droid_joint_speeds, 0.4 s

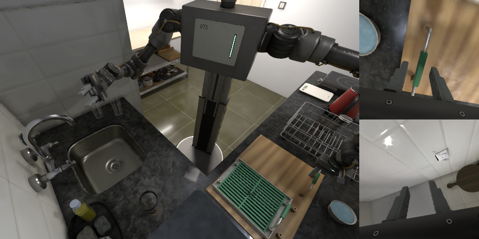R joints 12 38 0 111 -22 -3 -29, 619 -316 1255, 86 48 18, 4 28 -96, 36. L joints 72 88 -110 97 -52 -5 77, 291 622 945, 0 0 -100, -35 -94 0, 40. Torso joints 916. Base. Camera 876 198 1637, -63 -31 -72, -46 89 3

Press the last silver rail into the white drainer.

[0.00, 0.00, 0.00, -0.01, 0.00, 0.00, 0.00, 0.67, -0.06, -0.05, -0.03, -0.05, 0.09, 0.01, -0.02, 0.98, 0.000, 0.000, 0.000, 0.000]
